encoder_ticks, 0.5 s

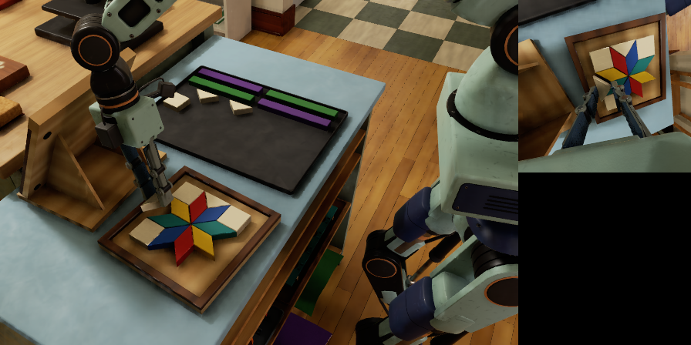R joints 6 61 32 74 -24 62 -43, 569 151 74, -19 7 -98, -92 34 21, 31. Torso joints 405. Base. Camera 253 678 689, 17 -70 -70, -97 -23 0
2116,2743,2411,2890,1778,2755,1562,31,405,0,0,2048

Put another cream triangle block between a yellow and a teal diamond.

2115,2748,2408,2894,1776,2745,1563,27,405,0,0,2048
